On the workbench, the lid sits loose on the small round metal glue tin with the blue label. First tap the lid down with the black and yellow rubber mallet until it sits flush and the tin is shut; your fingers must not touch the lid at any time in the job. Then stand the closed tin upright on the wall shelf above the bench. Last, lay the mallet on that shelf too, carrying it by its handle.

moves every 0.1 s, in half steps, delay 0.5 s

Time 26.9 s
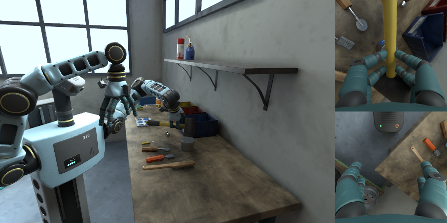C518 R457559405500600500551500586112t519434631i519566631m481566631r481434631e391534380 L517597486527581552540442571010t519513629i519486630m481484631r481515630e459552521

L501484507508506494500
hold
hold
hold
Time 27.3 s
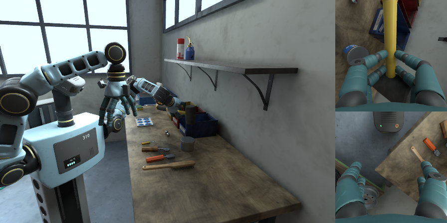C518 R457559405500600500551500586112t519434631i519566631m481566631r481434631e391535380 L521583501553557563540418541010t518513629i519486630m481484631r481514630e446550528

hold
hold
L500494497492492509500
L505514493485488520500
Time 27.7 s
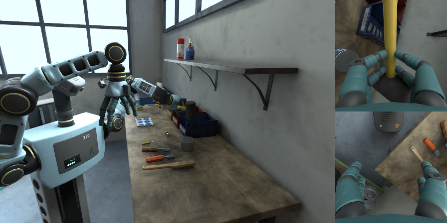C518 R457559405500600500551500586112t519434631i519566631m481566631r481434631e391535380 L522579504559550563538413533010t518513629i519486630m481484631r481514630e444551530

L508622494485488520500
L506734495
L499752498m500544466r500462474
L492680499
L488516497
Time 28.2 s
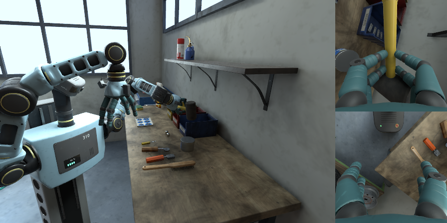C518 R457559405500600500551500586112t519434631i519566631m481566631r481434631e391535380 L522579504557552563539415535010t518513629i519486630m481484631r481514630e444550530

L488390494t500473485i500539472m500541470r500460473
L495370497
L496406498
Lm500542468r500461473
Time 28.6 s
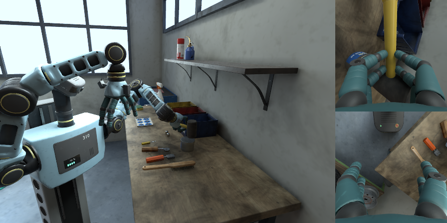C518 R457559405500600500551500586112t519434631i519566631m481566631r481434631e391535380 L524611503550559563543420541010t518513629i519486630m481484631r481514630e454556529

L497482500
hold
hold
L486520463482488512500
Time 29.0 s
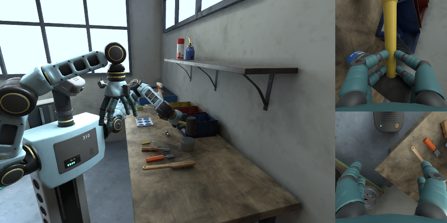C518 R457559405500600500551500586112t519434631i519566631m481566631r481434631e391535380 L523601503550560563544420541007t519512629i519489629m481485631r481515630e452555529

L475544430464474526500
L471554398452464536500
L471546383446460538500
L472528371442458536500
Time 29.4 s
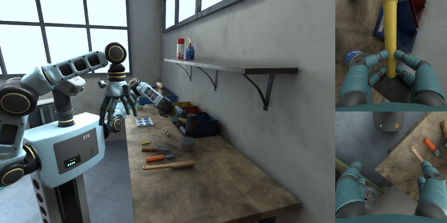C518 R457559405500600500551500586112t519434631i519566631m481566631r481434631e391535380 L523598503550560563544420541007t519512629i519489629m481485631r481515630e451554529

L473512363436458532500
L479500354434458529500
L485496349433458525500
L494494344433460522500
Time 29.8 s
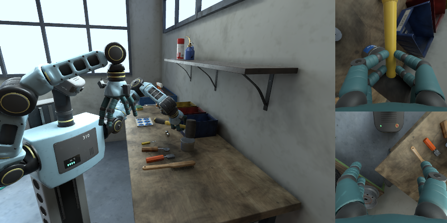C518 R457559405500600500551500586112t519434631i519566631m481566631r481434631e391535380 L520605492532576556546436561007t519512629i519489629m481485631r481515630e457553524

L503496342432460518500
L510498342433460515500
L518502343432460511500e537524466
L526510346434460507500e538530470
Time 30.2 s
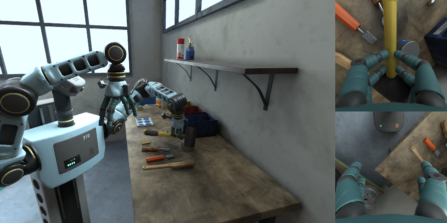C518 R457559405500600500551500586112t519434631i519566631m481566631r481434631e391534380 L516608470506595531537469588007t519512629i519489629m481485631r481515630e465552514

L533524351434460504500e539536475
L539540359437462501500e538542477
L541554371440464499500t500475485i500536474m500543467
L536562395451470496500
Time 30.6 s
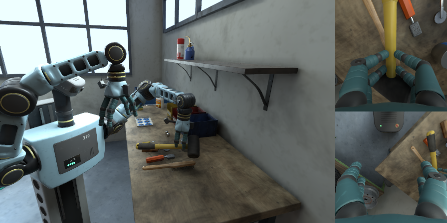C518 R457559405500600500551500586112t519434631i519566631m481566631r481434631e391534380 L517609443492600495517507598007t519512629i519489629m481485631r481515630e471554506

L530570422462478497500
L517570454475486497500
L509568475
L501556492
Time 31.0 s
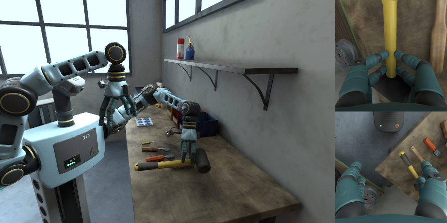C518 R457559405500600500551500586112t519434631i519566631m481566631r481434631e391534380 L523614418494591459496541591007t519512629i519489629m481485631r481515630e477559501

L499540498
L497526500
L497516500
L497508500
